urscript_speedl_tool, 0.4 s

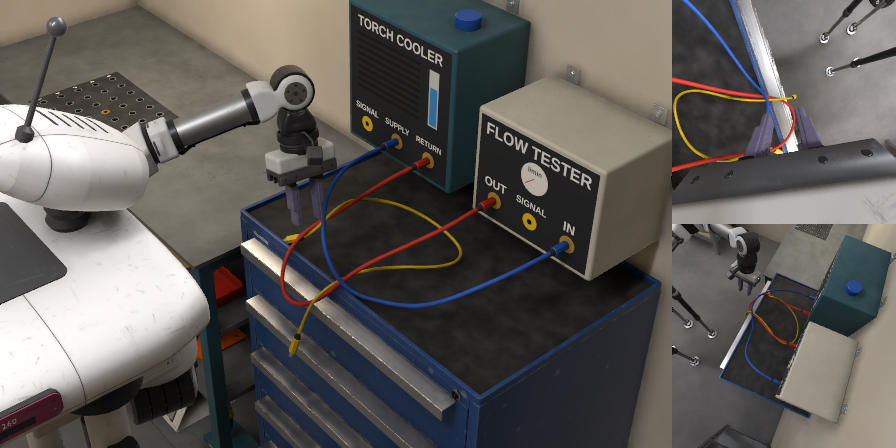R -66 1009 1429, 8 97 -21, -83 -5 -55, 32. Base. Camera 2143, -1 58 81, 100 2 0

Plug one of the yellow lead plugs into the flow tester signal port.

speedl(in_tool([-0.008, 0.077, 0.119, -0.17, -0.50, 1.20]), a=5)
rq_move(180)
set_base([0.000, 0.000, 0.000])
